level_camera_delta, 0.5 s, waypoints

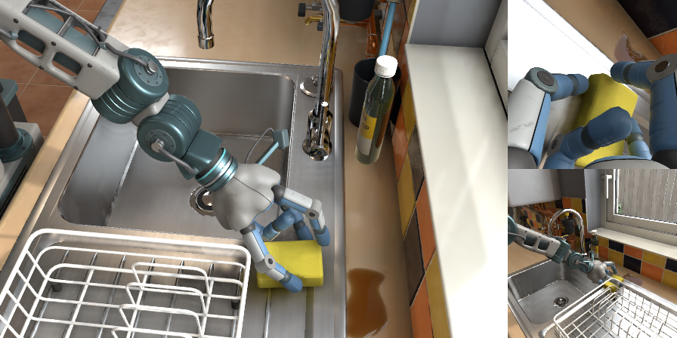R 67 644 454, 69 67 -26, -27 -10 -96, 66, tips 0 -19 158, 39 0 158, 0 66 161, 23 0 98. Camera 669, 0 73 69, 100 0 0

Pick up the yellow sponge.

R500500501500500500480t500500500i500500500m500491499r500500501
